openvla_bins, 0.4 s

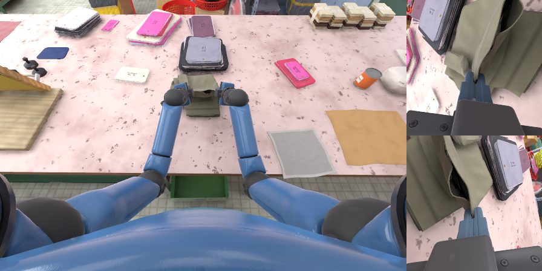R 77 -221 824, -23 -38 89, 14 -92 -36, 3. L -76 -216 834, 14 -35 93, 24 92 31, 5. Base. Head 0 60. Camera 784, 0 -50 -87

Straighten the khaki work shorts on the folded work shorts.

129 150 144 143 127 122 0 128 149 143 143 124 135 1 128 128 128 128 128
